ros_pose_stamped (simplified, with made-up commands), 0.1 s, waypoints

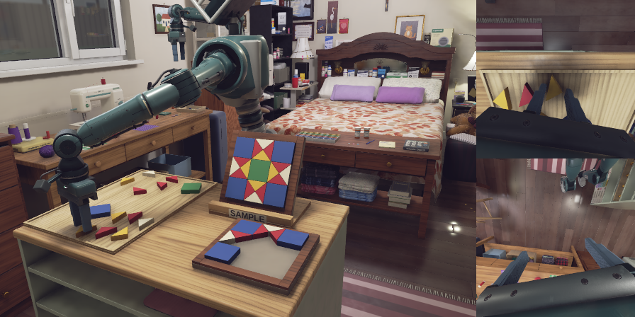R 343 -330 380, 0 0 -100, 0 100 0, 110. L 332 688 31, 0 0 -100, 83 -56 0, 37. Base. Camera -173 1464 461, 13 -94 -31, -99 -13 -3
right_pose: {position: {x: 0.3430, y: -0.3295, z: 0.3800}, orientation: {x: 0.000, y: -1.000, z: 0.000, w: 0.000}}
right_gripper: {position: 0.1100}
left_pose: {position: {x: 0.3323, y: 0.6877, z: 0.0310}, orientation: {x: 0.882, y: 0.471, z: 0.000, w: 0.001}}
left_gripper: {position: 0.0365}
base: {forward: 0.0000, left: 0.0000, turn_left: 0.000}

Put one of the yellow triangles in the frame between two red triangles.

right_pose: {position: {x: 0.3431, y: -0.3298, z: 0.3803}, orientation: {x: 0.000, y: -1.000, z: 0.000, w: 0.000}}
left_pose: {position: {x: 0.3323, y: 0.6875, z: 0.0292}, orientation: {x: 0.882, y: 0.472, z: -0.002, w: 0.000}}
left_gripper: {position: 0.0218}
base: {forward: -0.0003, left: 0.0000, turn_left: 0.000}
